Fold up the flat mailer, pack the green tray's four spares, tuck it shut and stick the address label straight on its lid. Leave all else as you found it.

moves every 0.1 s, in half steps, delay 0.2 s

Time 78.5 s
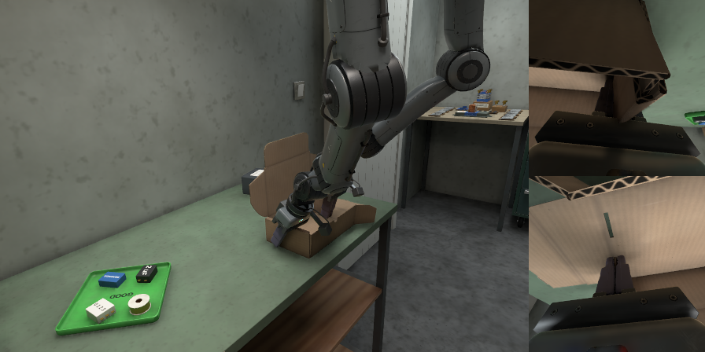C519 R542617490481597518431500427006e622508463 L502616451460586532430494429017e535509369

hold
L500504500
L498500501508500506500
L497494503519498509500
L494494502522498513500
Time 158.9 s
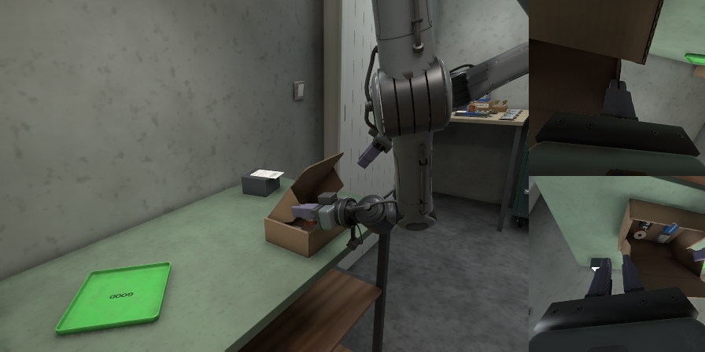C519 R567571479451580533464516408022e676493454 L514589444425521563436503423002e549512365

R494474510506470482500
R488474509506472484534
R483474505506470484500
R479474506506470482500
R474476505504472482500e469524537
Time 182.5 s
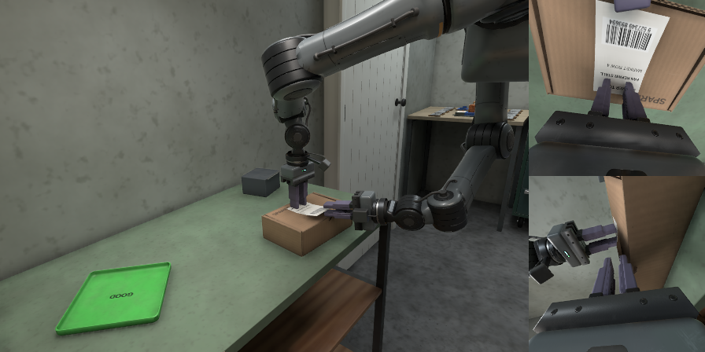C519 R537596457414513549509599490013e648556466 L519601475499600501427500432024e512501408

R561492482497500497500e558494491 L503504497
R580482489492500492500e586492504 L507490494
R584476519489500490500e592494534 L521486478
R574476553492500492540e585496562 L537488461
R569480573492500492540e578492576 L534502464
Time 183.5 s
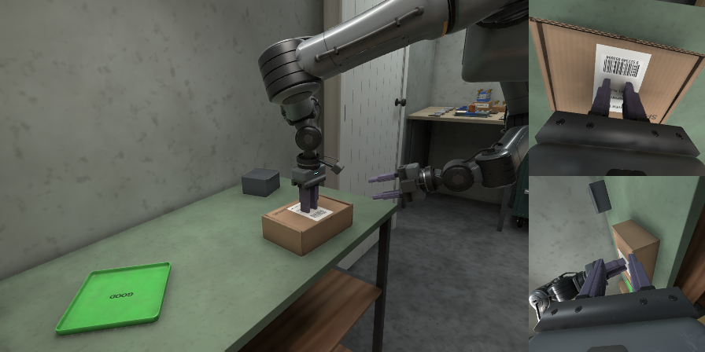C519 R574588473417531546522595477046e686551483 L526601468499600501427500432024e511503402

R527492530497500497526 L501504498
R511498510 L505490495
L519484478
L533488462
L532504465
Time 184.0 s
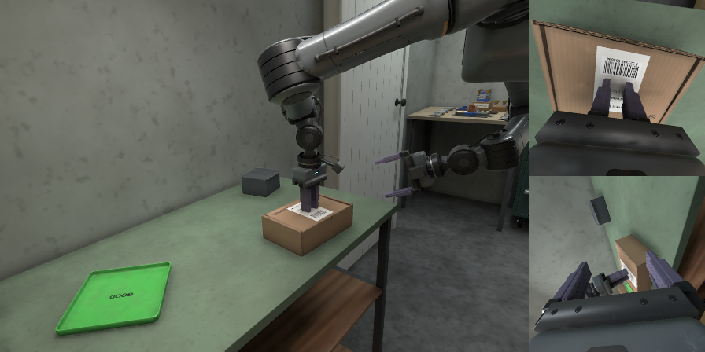C519 R582585482418536544526593473094e696545495 L528600467499600501427500432024e511503401

L518516481
L505520495
L500518500e503506505
L500514500e502500506
R501500502
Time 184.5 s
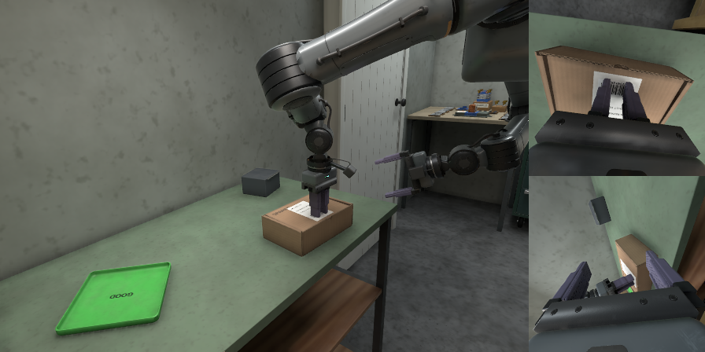C519 R582585481418535544526593473094e696545495 L533601461499600500427500432024e510504397

L496486499
L489448499500500500540e486466495
L468422496501500504540e477442485
L444424490503500505540e475424476
L435434488505500505540e479428468
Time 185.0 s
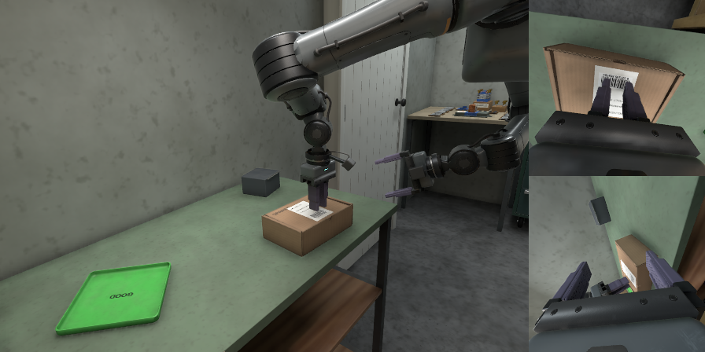C519 R582585482418535544526593473094e696545495 L531594461499600501427500432024e509500396

L435440490505500505540e486448462
L446450492505500505540e492464469
L457462493503500503537
L472476497502500501500
hold
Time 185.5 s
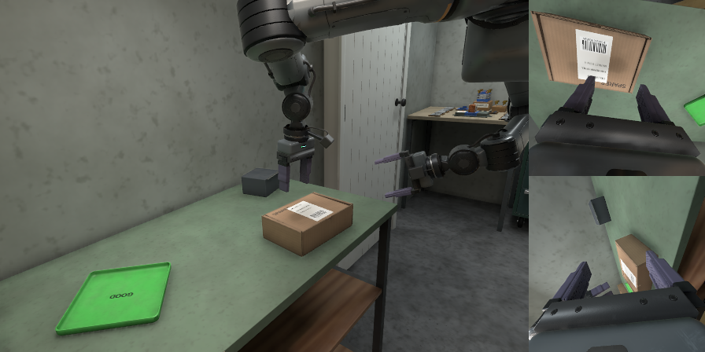C519 R582585482418535544526593473094e696545495 L515577458494600506427499432078e504484387

L500500500
hold
hold
hold
hold
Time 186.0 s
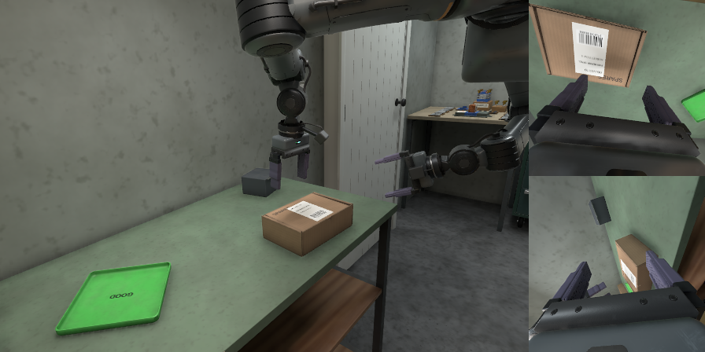C519 R582585482418535544526593473094e696545495 L512575457493600507427500432094e503482385

hold
hold
hold
hold
hold
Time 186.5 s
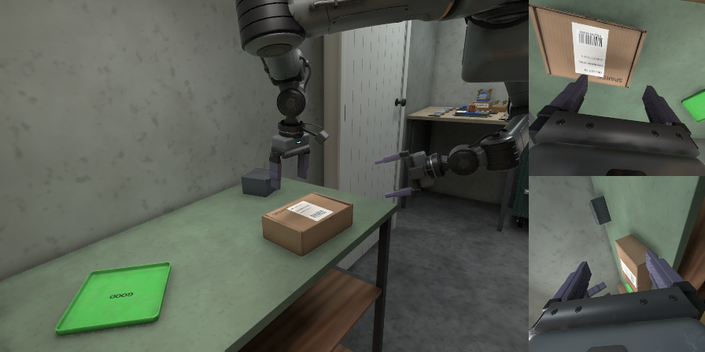C519 R582585482418535544526593473094e696545495 L512575457493600507427500432094e503482385

done
